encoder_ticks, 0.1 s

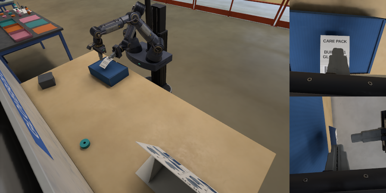R joints -88 56 -53 131 32 -47 -79, 474 29 949, 97 18 -14, 14 2 99, 0. L joints -44 50 -47 57 22 86 11, 560 38 986, 1 -13 -99, 7 -99 13, 0. Torso joints 407. Base. Camera 1077 1152 1675, -46 -54 -70, -72 69 -6
1046,2686,1447,3534,2412,1515,1152,0,1545,2619,1510,2697,2294,3021,2169,0,407,0,0,2048

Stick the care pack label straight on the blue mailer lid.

1059,2701,1456,3528,2411,1506,1162,0,1545,2632,1508,2695,2286,3020,2173,0,407,0,0,2048
